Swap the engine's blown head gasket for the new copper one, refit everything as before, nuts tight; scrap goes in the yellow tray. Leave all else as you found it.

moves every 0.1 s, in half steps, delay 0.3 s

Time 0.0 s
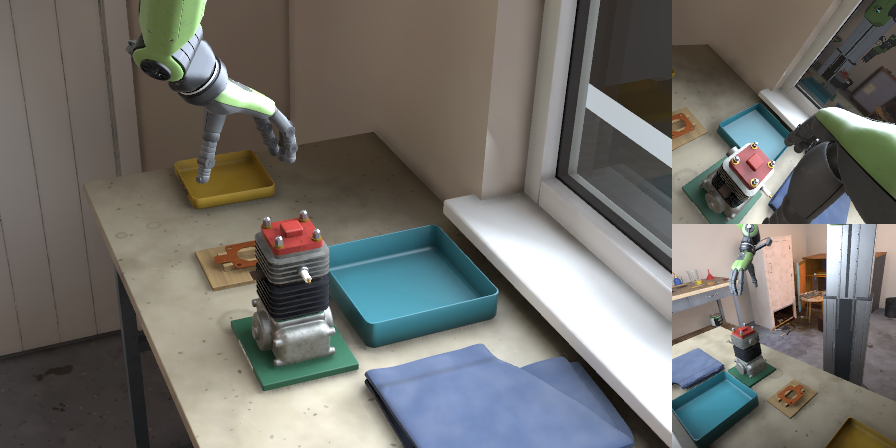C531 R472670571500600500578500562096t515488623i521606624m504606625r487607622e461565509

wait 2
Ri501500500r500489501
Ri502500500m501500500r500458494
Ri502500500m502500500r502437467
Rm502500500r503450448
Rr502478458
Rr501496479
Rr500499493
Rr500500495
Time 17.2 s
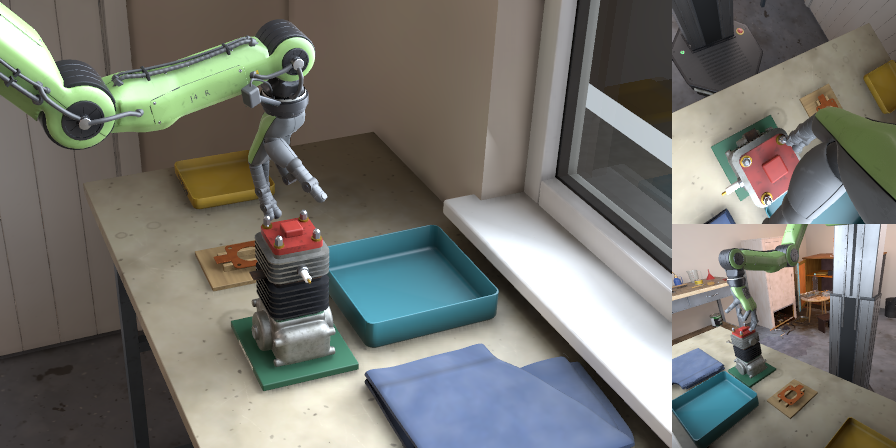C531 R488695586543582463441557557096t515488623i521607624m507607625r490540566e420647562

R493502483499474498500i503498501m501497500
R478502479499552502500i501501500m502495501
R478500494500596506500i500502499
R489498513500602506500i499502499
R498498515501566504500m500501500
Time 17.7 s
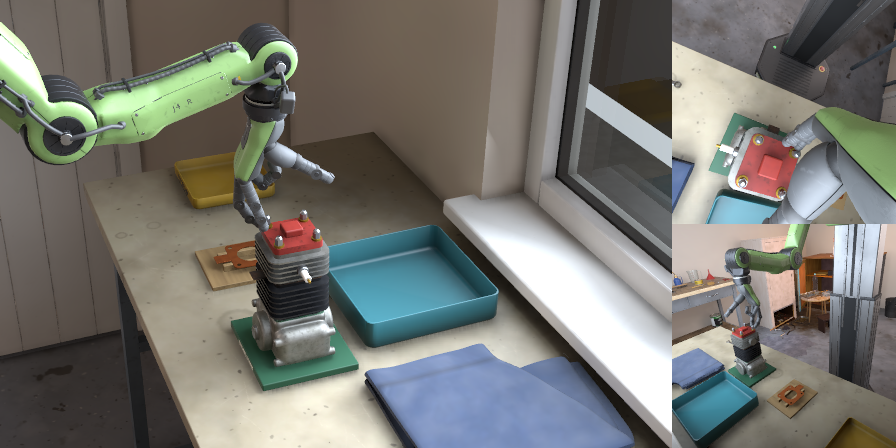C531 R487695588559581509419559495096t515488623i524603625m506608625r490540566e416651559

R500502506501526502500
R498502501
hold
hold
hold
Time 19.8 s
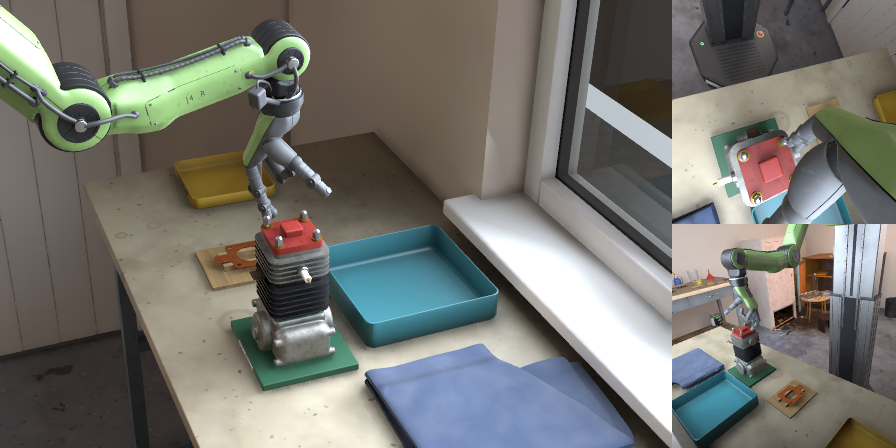C531 R488695588550582473431557545096t515488623i519606624m506607625r490540566e419648562

R477502477499554502500m503496501
R478500494500596506500i499501500
R490498515500608506500m500499500
R512498522500610506500
R526500514495604505500
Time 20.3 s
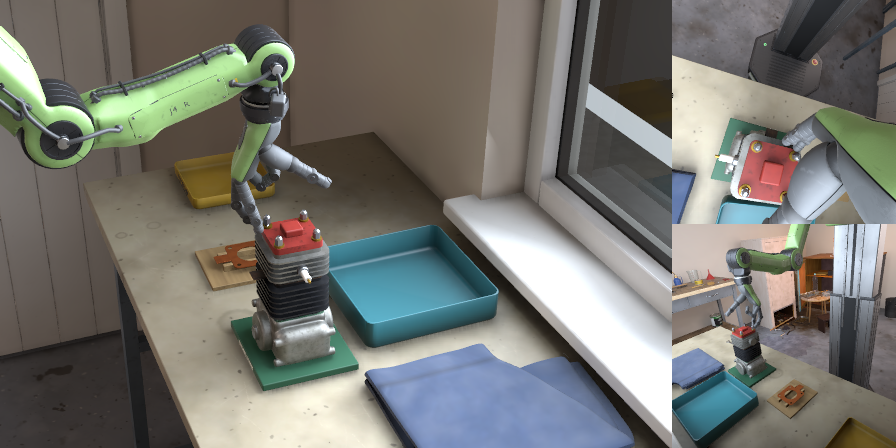C531 R487695587559581505419559500096t515488623i525605625m506607625r490540566e414651559

R524500498497566503500
R511500487498518499500
R497500490501460498500
R492498500503416497500
R493500504503394497500
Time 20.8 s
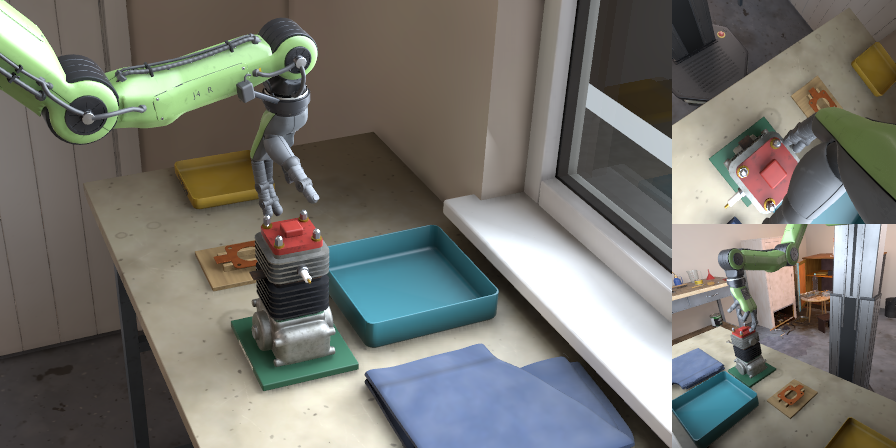C531 R488695587534583455451556567096t515488623i524606624m506606625r490540566e422645563

R495502497501390496500i503498501
R504502493501388496500i503496502
R508500492499404496500i503495502
R491502484498476499500i502499500
R477502477499554502500i501501500
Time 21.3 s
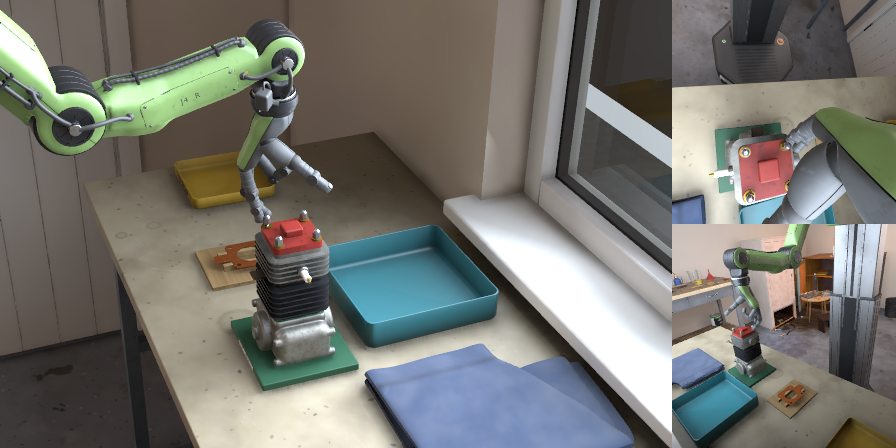C531 R487695589557582489422558523096t515488623i522609623m506606625r490540566e417649561

R479502491500598506500m502498501
R491500513500608506500
R512498520499610504500m500501500
R526500514497602505500m499500500
R525500500497566503500
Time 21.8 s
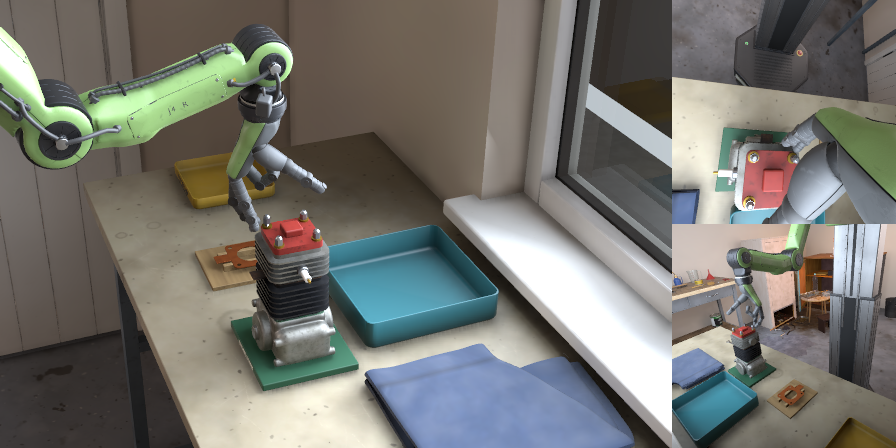C531 R484695586556582489421557523096t515488623i524604625m506606625r490540566e415651560

R511500489498520501500
R497500490501460498500
R492498500503414497500
R492500502503394497500
R495502497501388496500i503500500
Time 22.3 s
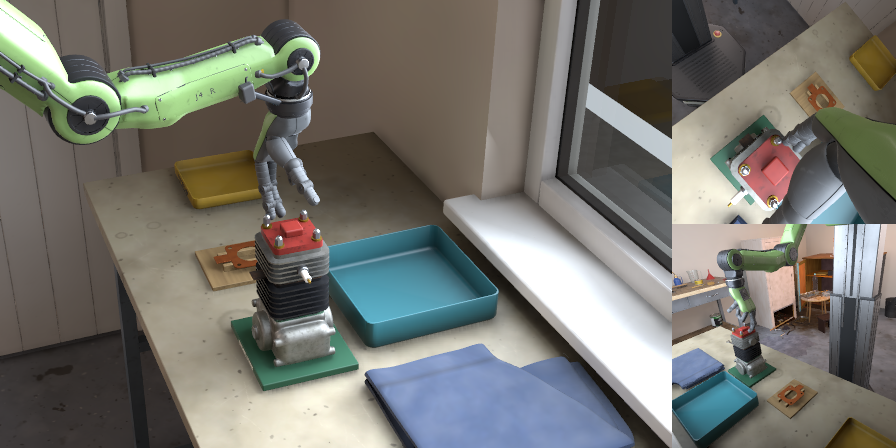C531 R488695586534582455452557567096t515488623i524605625m506606626r490540566e423645562

R504500491499388496500
R509500487499404496500i504497501
R493502483499476498500
R475502478499554502500i501503499
R478500494500596506500m502497500
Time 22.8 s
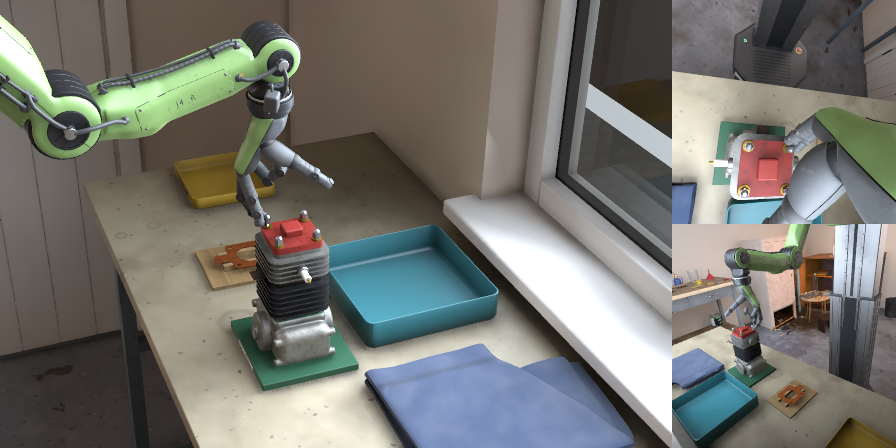C531 R488695589559581500419558507096t515488623i522605624m504608625r490540566e417649561

R491500513500608506500m501499500
R513500519500610506500
R526500514497602505500m500501500
R525500500497566503500
R511500489498520501500
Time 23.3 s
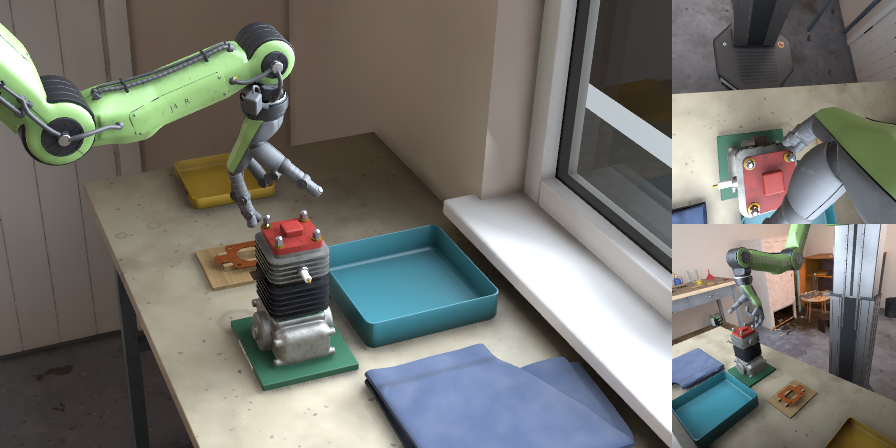C531 R484695586552582478427556538096t515488623i524604625m507606625r490540566e416650561

R497498490501460498500
R492498500503414497500
R492500502503394497500
R495502497501390496500i503500500
R501502489499388496500i506498501
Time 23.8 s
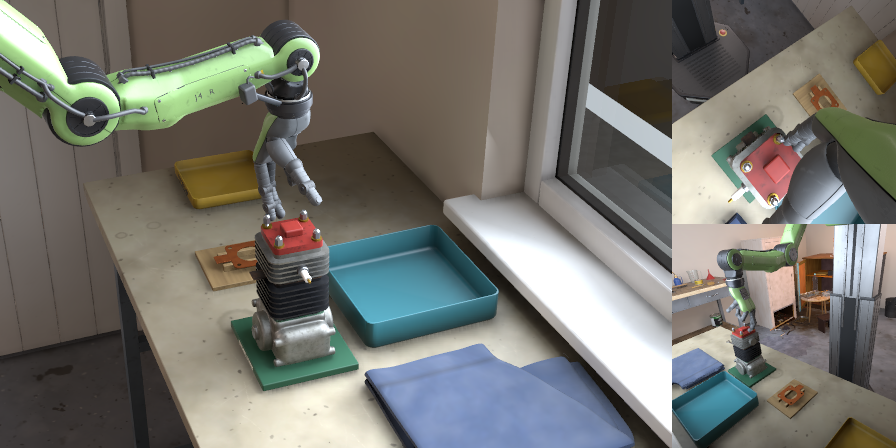C531 R488695586536582456450557565096t515488623i524605625m507606625r490540566e422646562

R509500487499402496500
R493502483499476498500
R478502479499554502500i500501500m503496501
R478500496500598506500
R490498515500608506500i499501500m500499500
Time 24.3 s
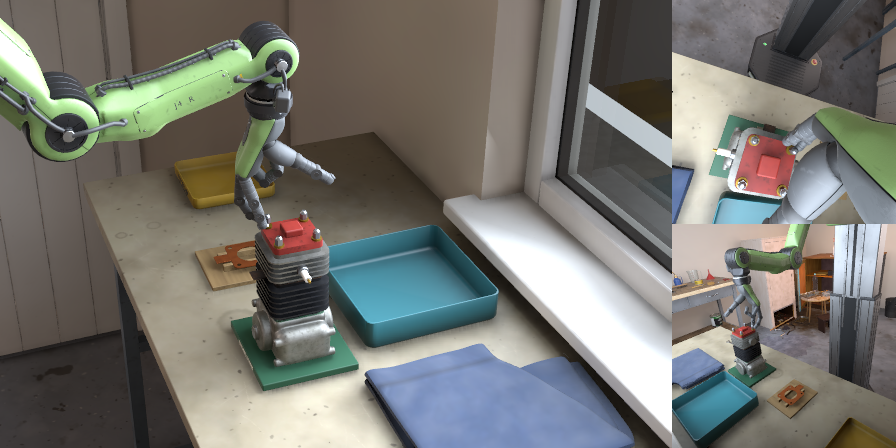C531 R488695589558581510419559494096t515488623i524604625m504610625r490540566e417650560

R512500520500610506500
R526500512497602505500
R524500498497566503500
R510500489498520501500
R496500493501460498500
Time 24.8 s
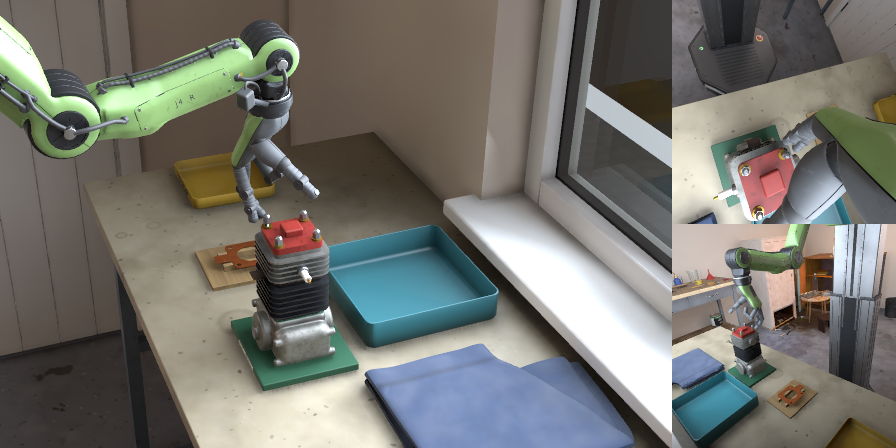C531 R485695587546583468435556552096t515488623i524605625m507606625r490540566e418648562

R492498500503414497500
R492500502503394495500i502501500
R495502495501390496500i503501500
R501502489499388496500i505499501
R510500489499402496500i504497501
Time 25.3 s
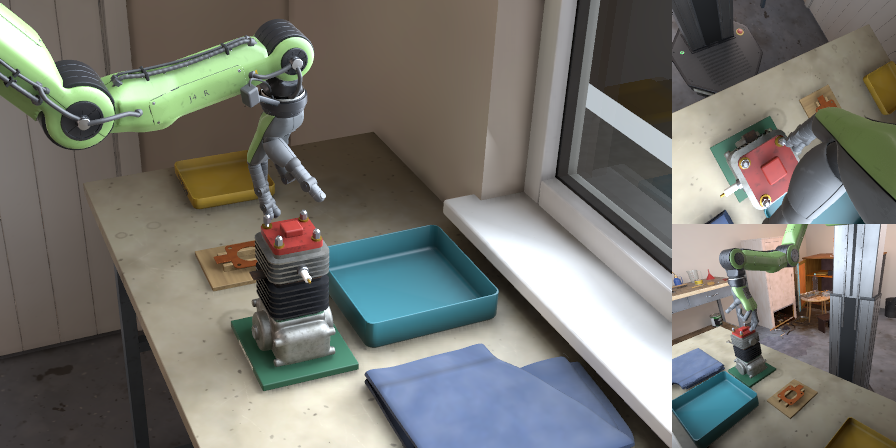C531 R488695587547582468435557551096t515488623i520605624m507606625r490540566e420647562

R493502483498476499500i501499500
R478500481499556502500
R477500498500598506500
R488498516502602506500
R498500515501566504500
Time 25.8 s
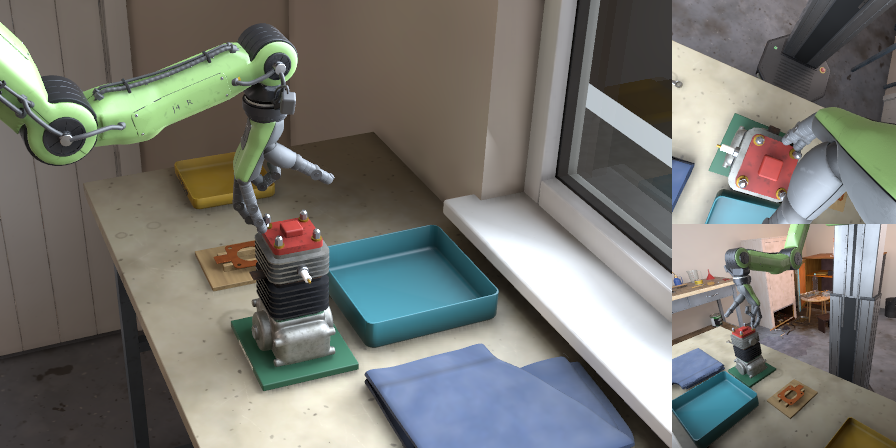C531 R488695588558581512420559491096t515488623i525605624m506609625r490540566e416651559

R500502506501526502500
hold
hold
R514498505499542502500
R527500507495580503500
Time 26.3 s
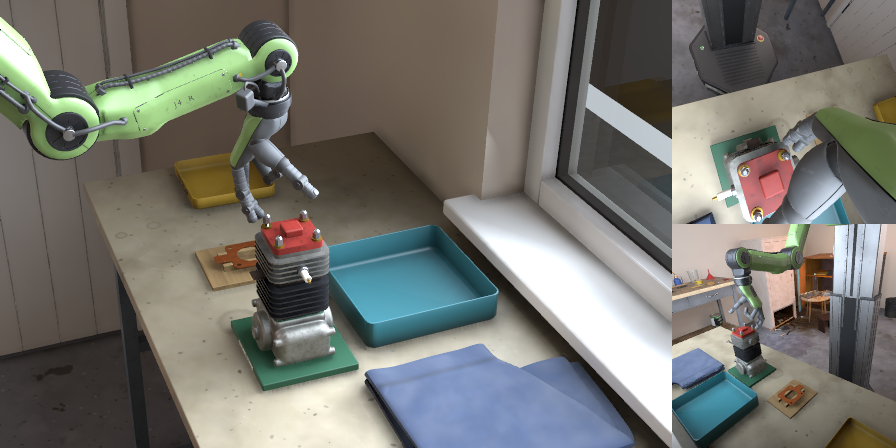C531 R484695587549583473430556545096t515488623i524606624m506606625r490540566e416650561

R527500499495564503500
R511502489498518501500
R498498492501460498500
R491498498503416495500
R492500500503394495500
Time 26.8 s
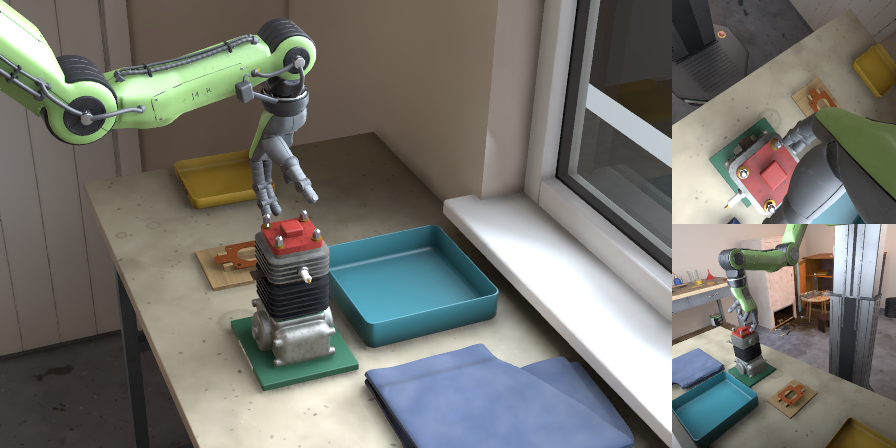C531 R487695587534583455451556566096t515488623i524606624m507606625r490540566e422645563

R497502497501390496500
R507500494501388496500i502495502
R509500494499404496500i500499501
R492502486499478498500
R478500479501556502500
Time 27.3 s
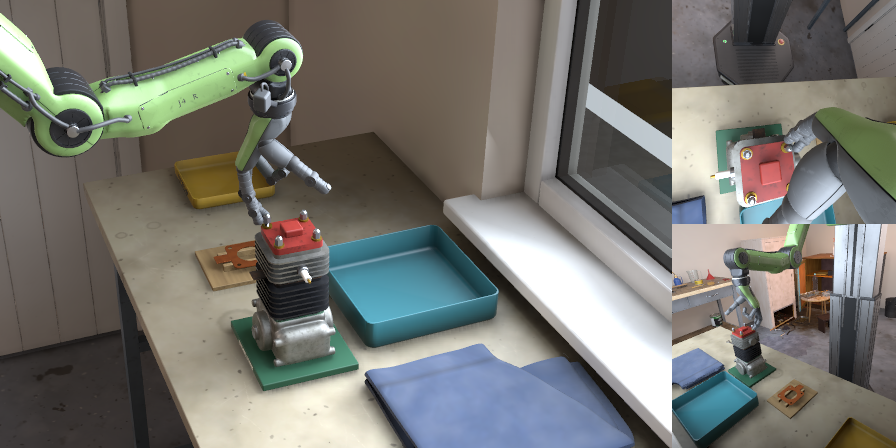C531 R487695588557582489421558523096t515488623i524607624m506607625r490540566e417649561

R478500496500598506500
R489500513500602506500
R498500517501566504500
R498500509501526502500
hold
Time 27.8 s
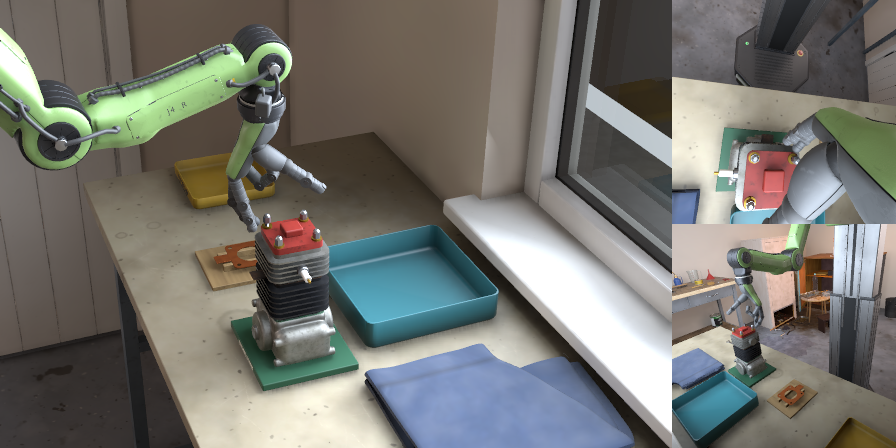C531 R484695586556582489421557523096t515488623i524606624m506606625r490540566e415651560

hold
hold
hold
R499484498498514501500
R498468492499532502500
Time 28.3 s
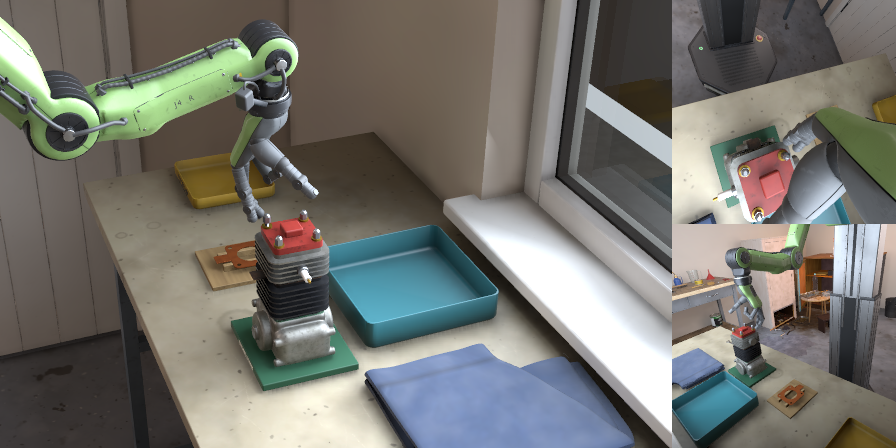C531 R484695587549583473431556545096t515488623i524606624m506606625r490540566e416650561

R496470486497554503500
R494482485497572503500
R496492486497584503500
R497496488494590502500
R498500492494592502500
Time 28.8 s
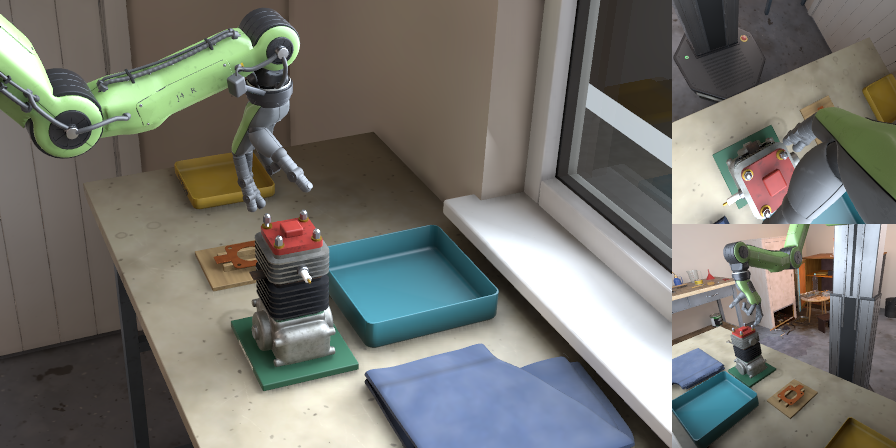C531 R483690585541583462441556559096t515488623i524606624m506606625r490540566e417649561

R498500494496592501500
R499500498496592501500
R502498501496594501500
R505498505496594499500
R507500504498592499500
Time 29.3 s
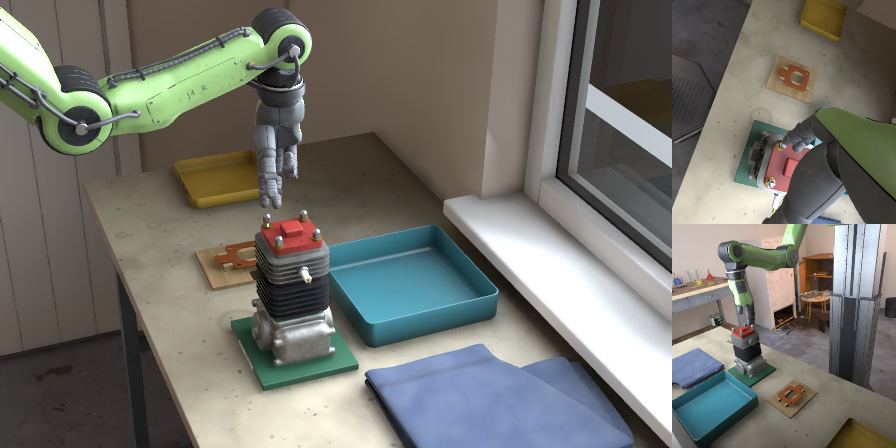C531 R481689582503582442493558581096t515488623i524606624m506606625r490540566e421647560

R512500505498592499500
R516500506498592499500
R520500507497592497500
R522500504497592497500
R526498503497594497500
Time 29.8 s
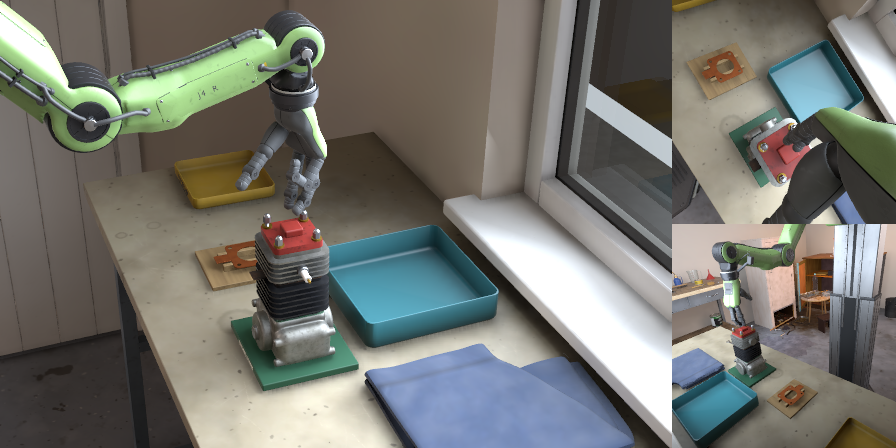C531 R480689583454580460561561552096t515488623i524606624m506606625r490540566e425645558

R529500500499592496500
R529506499498584494500
R526512497499574496500
R518524497499548498500
R508534498499522498500
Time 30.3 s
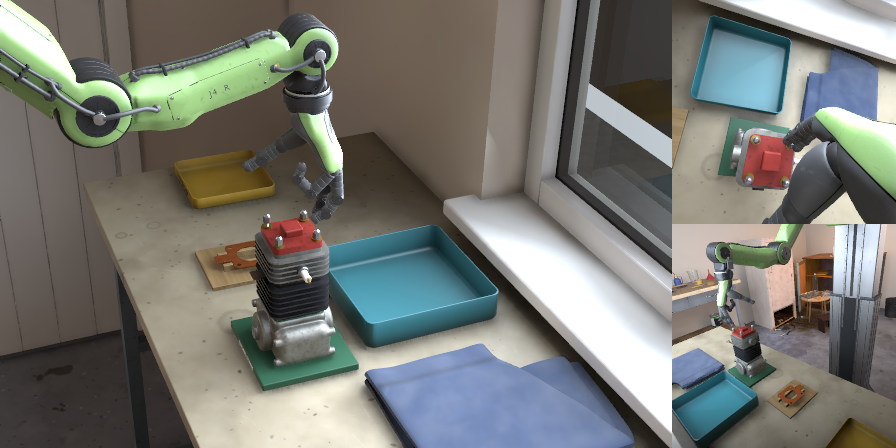C531 R485689586440580501580560494096t515488623i524606624m506606625r490540566e428643556

R502526499
hold
hold
hold
hold
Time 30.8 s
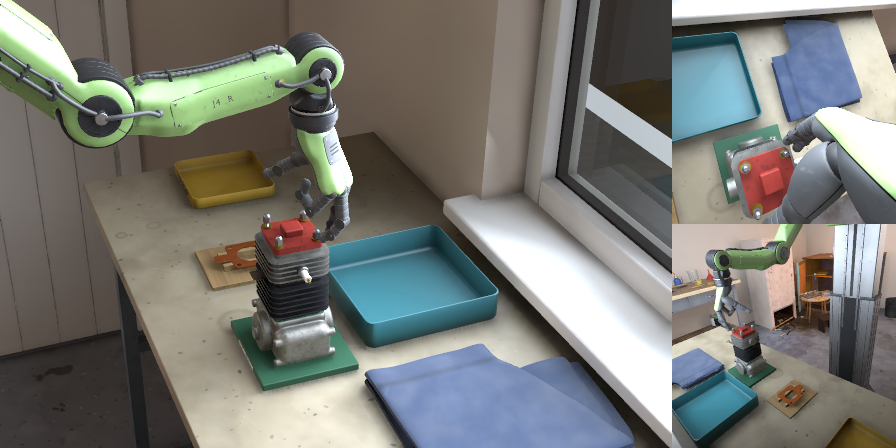C531 R490695586449582526570558458096t515488623i524606624m506606625r490540566e429642555

hold
R501500498
hold
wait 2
R485500498501544498500
R472500495501580498500
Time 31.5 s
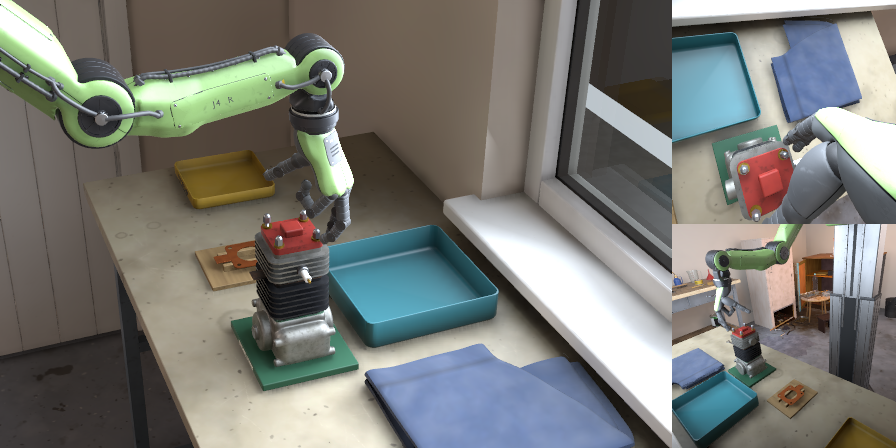C531 R491695586449582526571557458096t515488623i524606624m506606625r490540566e429642555

R469502502502562499500
R483500513502516501500
R499502511501458502500
R507502502499416502500
R508500498499394502500
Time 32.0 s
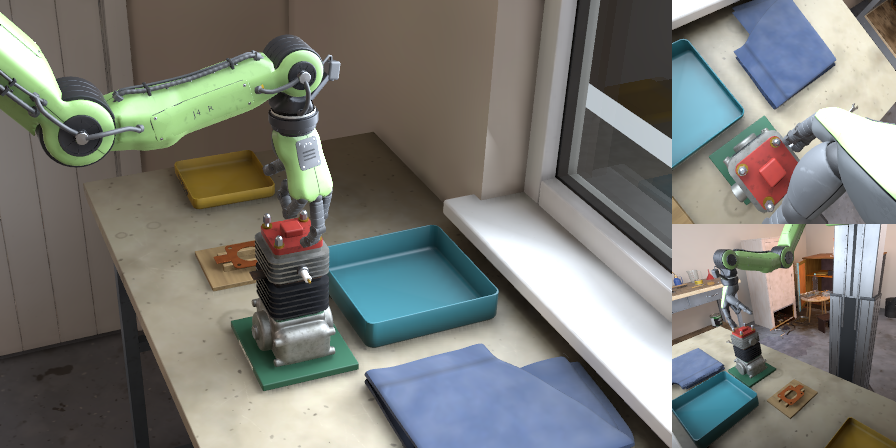C531 R487695587464582544551557435096t515488623i524606624m507606625r490540566e423648553

R505498503501388504500
R499498511503386503500i507500501
R494500518503400503500i507496502
R506500523502472501500i503496502
R522498527502554499500i500499500m503496501
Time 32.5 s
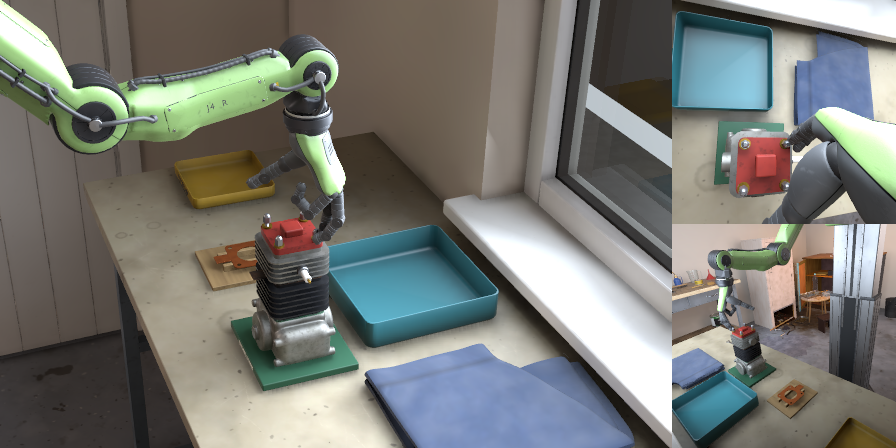C531 R486695584442581510579559481096t515488623i519610623m506606625r490540566e427644555

R521498509499600496500i499501500m502497501
R511500487498614494500
R489502482498614494500i499501500m500501500
R472500489501604496500
R472500503501564498500
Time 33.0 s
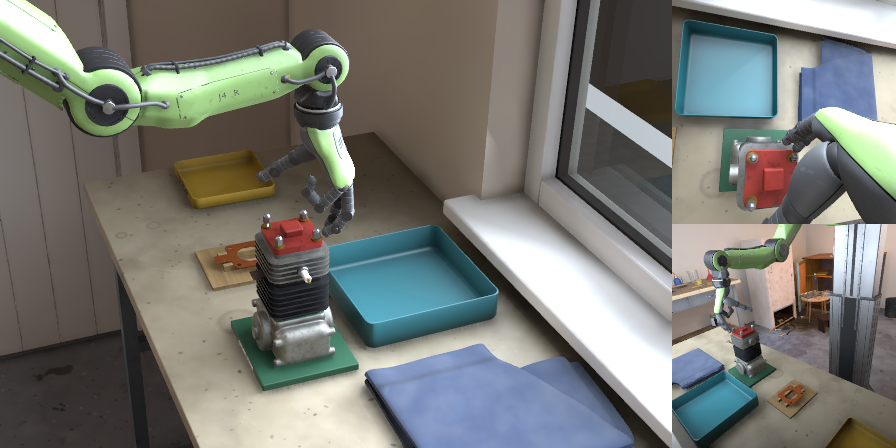C531 R490695587443581515577558474096t515488623i525606624m507606625r490540566e431640557

R485502514502514499500
R499502513501458502500
R507502502499416504500
R508500498499394504500
R503500503501388504500i503499501
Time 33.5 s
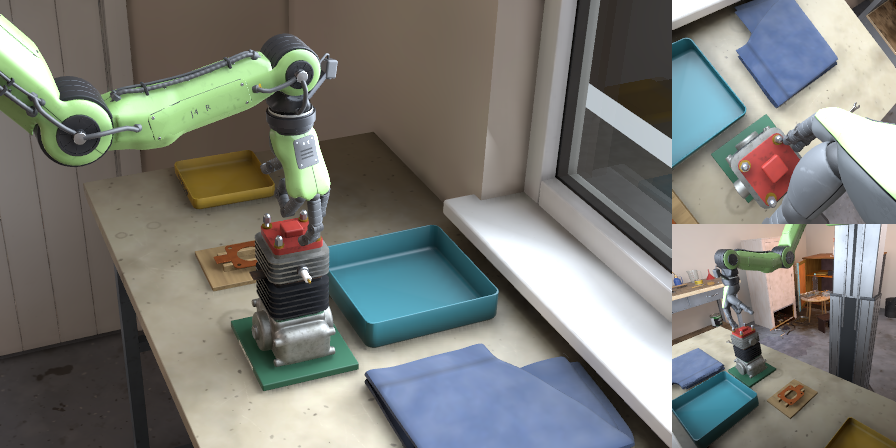C531 R486695588462582543554557438096t515488623i523606624m506607625r490540566e423648553

R496498509503386503500
R492500515503398503500i504494502
R508498521502472501500i504494502m502498500
R523498525502554499500i502499500m503496501
R525498508499602496500i500502500
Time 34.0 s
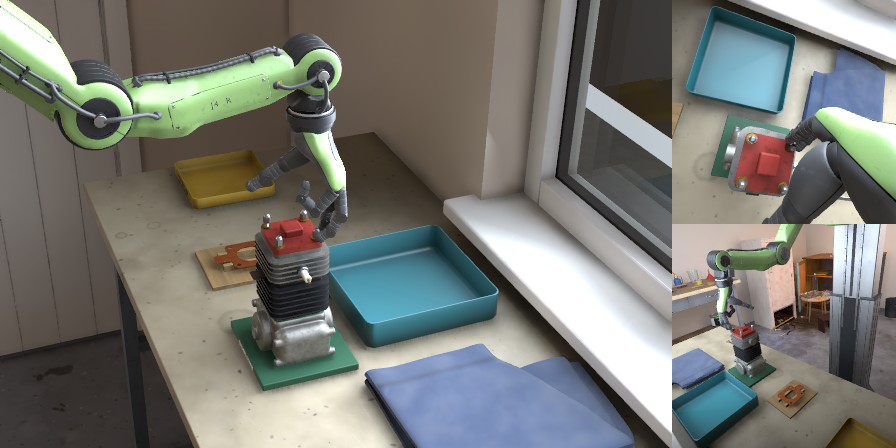C531 R487695584441580492580560505096t515488623i522607624m503610625r490540566e428643556

R511500487498614494500
R489502482498612494500
R472500489501604496500m500501500
R474500503501564498500
R485500514502516499500
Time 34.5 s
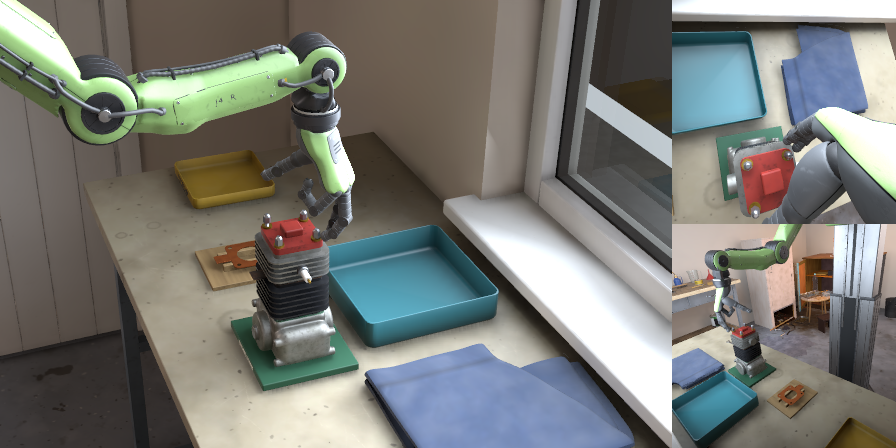C531 R490695587446581521574558466096t515488623i524606624m507606626r490540566e430642556

R499500511501458502500
R506502500499416504500
R508500498499394504500
R505498505501388504500i503498501
R496498509501386504500
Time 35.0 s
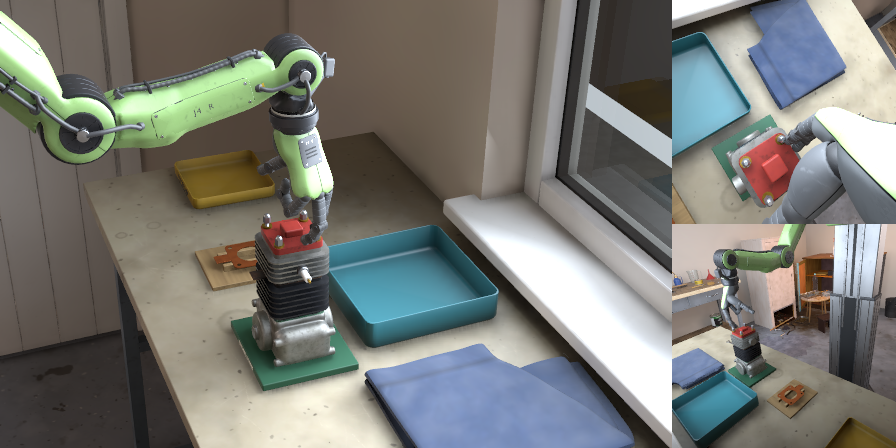C531 R486695587458582539558557442096t515488623i522607624m507607626r490540566e423647554

R491500513503400503500i504494503
R505500519502474501500m502497500
R523500525502554499500i501500500m503495501
R523500510499600496500m502495501
R511500489498614494500m500499500
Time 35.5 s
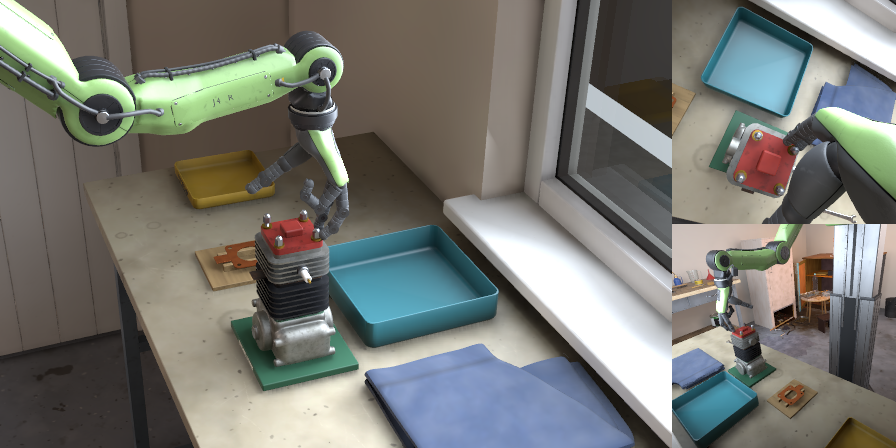C531 R487695584442580486579560514096t515488623i524604625m504611625r490540566e429642556

R489500482498614494500i499501500
R472500487501602496500
R472500503501564498500m500501500
R485500514502516499500
R501500512501458502500
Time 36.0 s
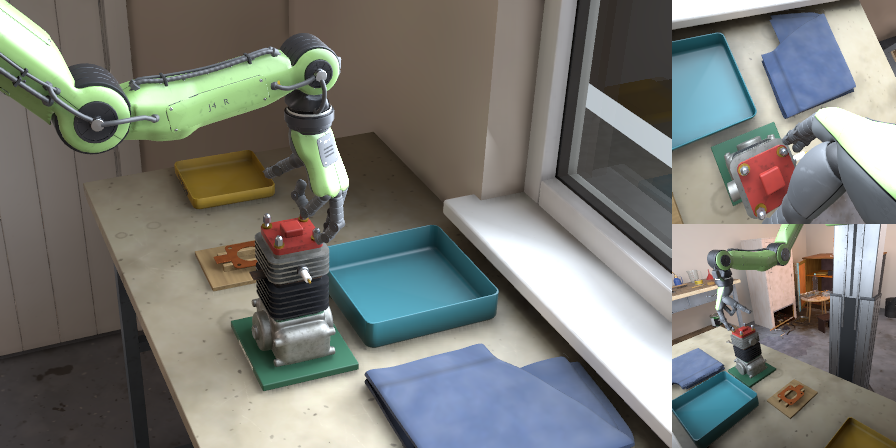C531 R489695586456582536561557445096t515488623i524606624m506606625r490540566e427644554

R506502500499414504500
R508500498499394504500
R505500505501388504500i503500500
R499498511503386503500i505500500
R493500519503400503500i506498501
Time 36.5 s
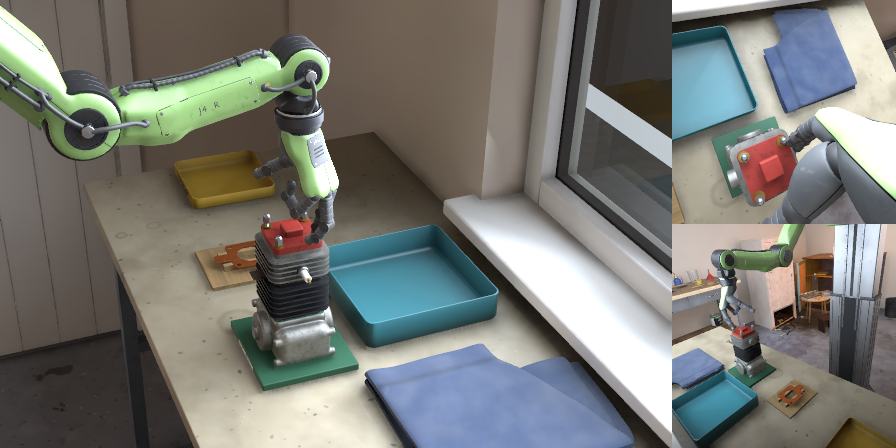C531 R486695586451582531566558452096t515488623i519606624m506606625r490540566e425646554

R504500524502472501500i505497501
R520502528502554499500i502502500m503498501
R521500509499600496500i500503499m502497501
R511500487498612494500
R489500482498614494500
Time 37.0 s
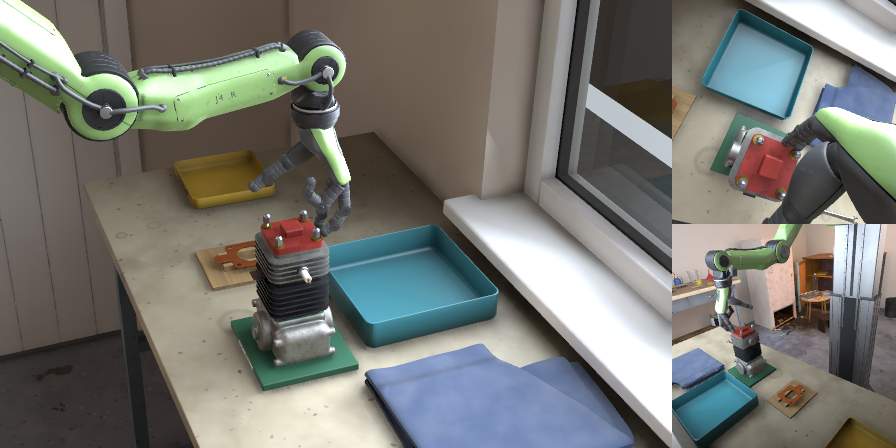C531 R488695586441580493580560505096t515488623i525602625m506608625r490540566e430641557

R472500489501604496500
R474500503501564498500m499500500
R485500514502516499500
R499500511501458502500
R506502500499414504500
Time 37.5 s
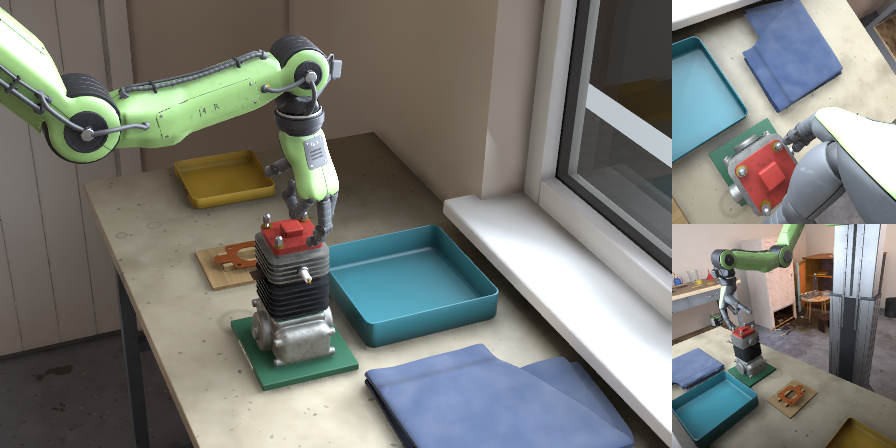C531 R487695586463582543553557437096t515488623i524606624m507606626r490540566e425646553

R508500498499394504500
R505500505501388504500i503499501
R497500511501386504500i505497501
R491500513503400503500i504494502
R505500519502474501500
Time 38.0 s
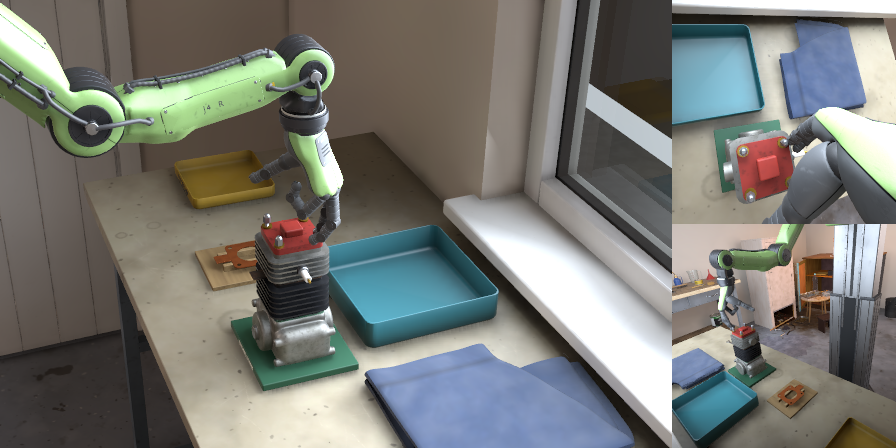C531 R486695585446581521574558466096t515488623i519608623m506606626r490540566e426645554

R523500531501554498500i500503499m507498500
R523500517501600496500i500505498
R513500494498604494500
R505500486499568496500
R500500492499526498500m499500500
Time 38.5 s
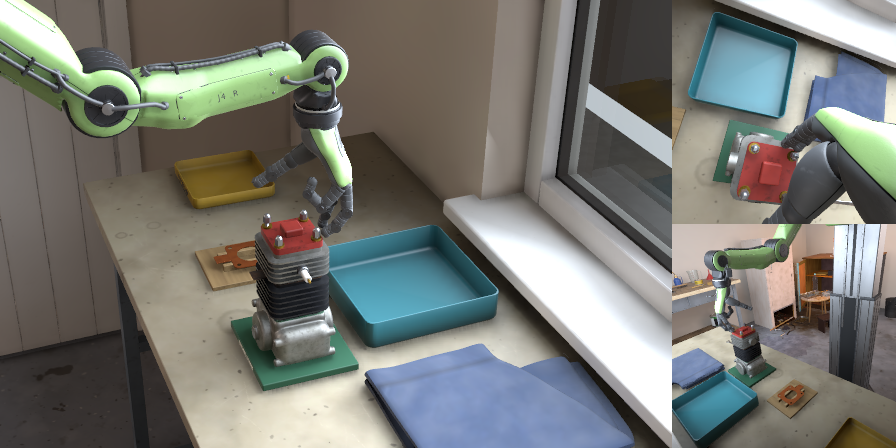C531 R489695587441581504580559490096t515488623i524601626m506606625r490540566e431640557

R500500500500504500500
hold
R501500504500500500500
hold
R495498497500508500500
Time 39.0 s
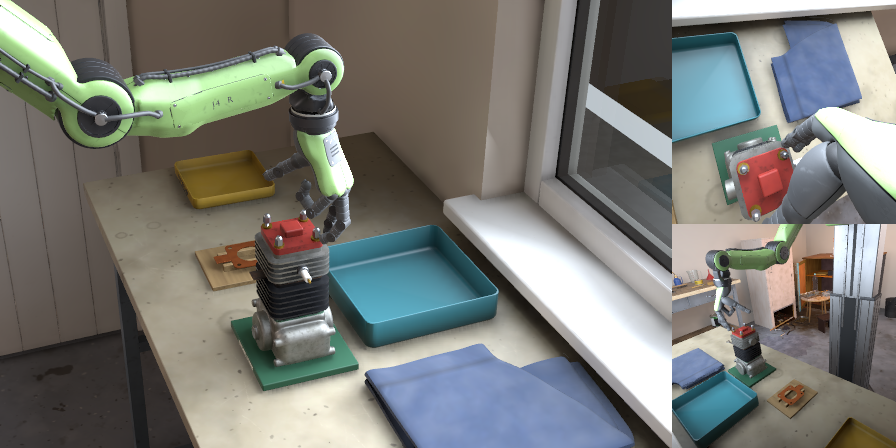C531 R491695586449582526571557458096t515488623i524601626m506606625r490540566e429642555

R484500494499544498500
R471500493501576498500
R474500503501558498500
R485500514502514501500i500504499
R499500511501458502500
